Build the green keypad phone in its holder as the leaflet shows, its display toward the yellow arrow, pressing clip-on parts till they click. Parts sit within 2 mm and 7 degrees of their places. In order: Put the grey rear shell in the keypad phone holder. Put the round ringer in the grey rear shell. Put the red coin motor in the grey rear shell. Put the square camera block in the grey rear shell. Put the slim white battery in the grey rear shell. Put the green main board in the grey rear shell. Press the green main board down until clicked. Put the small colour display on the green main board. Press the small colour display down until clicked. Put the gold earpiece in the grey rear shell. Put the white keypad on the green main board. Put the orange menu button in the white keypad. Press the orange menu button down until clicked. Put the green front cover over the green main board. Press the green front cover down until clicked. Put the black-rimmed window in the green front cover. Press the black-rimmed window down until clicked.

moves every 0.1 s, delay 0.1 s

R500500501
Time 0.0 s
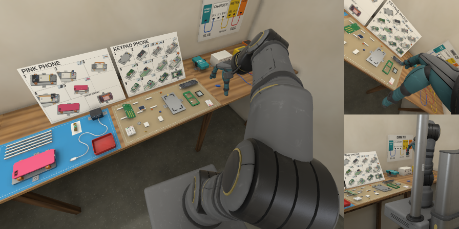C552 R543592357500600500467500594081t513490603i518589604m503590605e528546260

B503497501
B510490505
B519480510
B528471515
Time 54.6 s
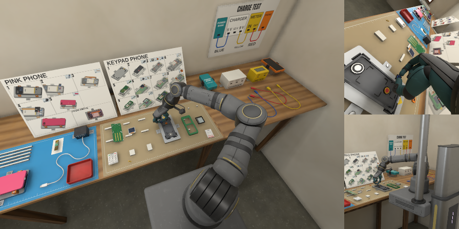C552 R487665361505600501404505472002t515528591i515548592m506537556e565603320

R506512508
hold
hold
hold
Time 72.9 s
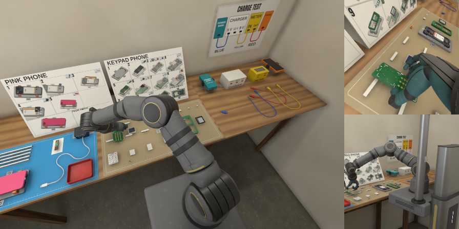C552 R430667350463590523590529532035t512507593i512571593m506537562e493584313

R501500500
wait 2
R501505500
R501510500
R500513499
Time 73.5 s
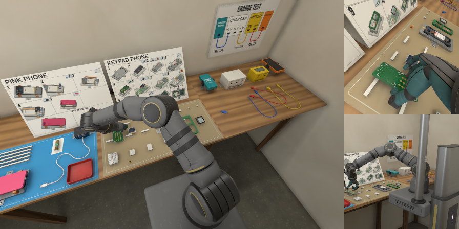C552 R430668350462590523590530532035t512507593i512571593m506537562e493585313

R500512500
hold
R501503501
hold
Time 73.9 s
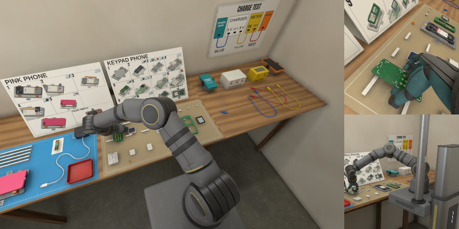C552 R430672350463590523590529532034t512507593i513571593m506537562e492587314

R501501500i500501501
Ri500502501
hold
Rt500506498i500496499
Ri500496498
R501502501t501505498
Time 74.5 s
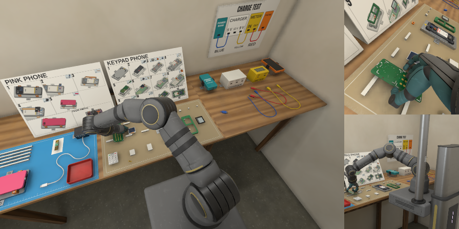C552 R430672350463590523590529532033t512508593i513570593m506537562e492587314

Ri501498499
hold
Rt500504499i501496499m500500498
Rt500505499i500495499m500500497
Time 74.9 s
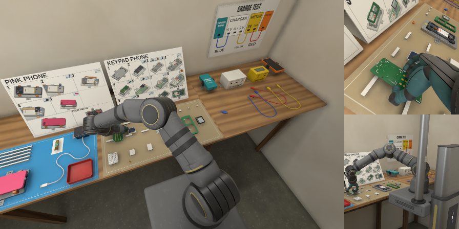C552 R430673350462590523590529532028t513512591i514567591m506537562e492587314

R500500500
Rm500500497
Rm500500497
hold
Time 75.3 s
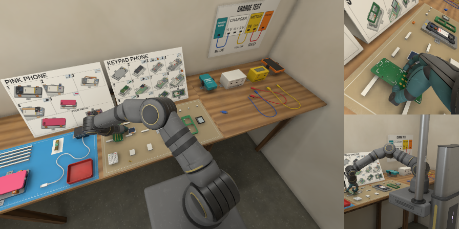C552 R430673350463590523590529532028t513512591i513567591m506537559e492587314

hold
Rm500500497
hold
hold
hold
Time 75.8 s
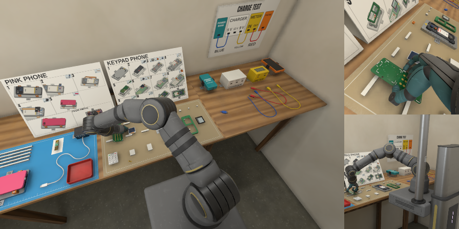C552 R430673350463590523590529532028t513512591i513567591m506537554e492587314

R501496500
R501490500
R502481500
R505473501
R516472502501500498500
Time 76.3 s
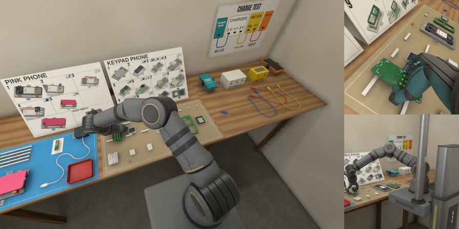C552 R430671350462590523590529532028t513512591i513567592m506537554e493585314

R530476504502501496500
R543485505502501495500
R549493505502501494500
R551498505502500494500
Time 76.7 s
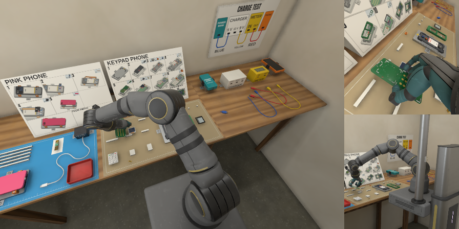C552 R438662351465591525591526532028t513512591i513567592m506537554e499578313

R551499505502500493500
R552499506503500493500
R552500506503501493500
R552500505502501494500t499504499i501495499m500501500
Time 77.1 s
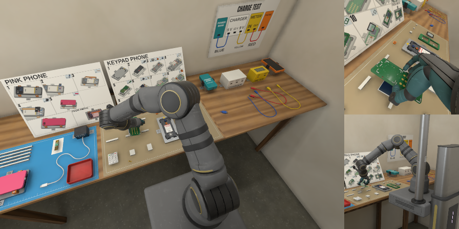C552 R455661352472592527593518533028t513512591i513567592m506537554e507570312

R552500505502501494500e522486494
R551500505502500494500
R551500506502500493500
R551500505502500493500
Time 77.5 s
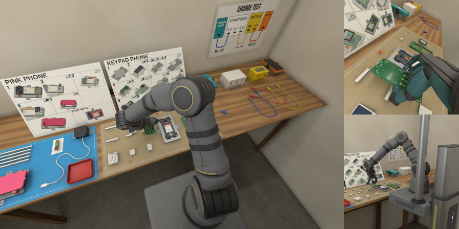C552 R473661354478593530594511533028t513512591i513567592m506538554e515565309

R550501505502501493500
R545504504502501494500
R537507504502501495500
R524511503
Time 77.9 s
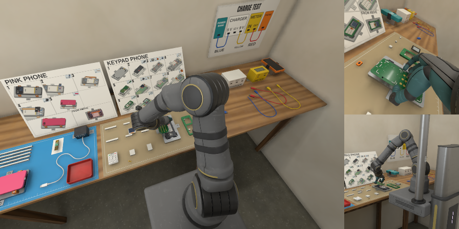C552 R490662356486593533594503533028t513512591i513567592m506538554e520561306

R512512502
R504509501
R501505500
hold
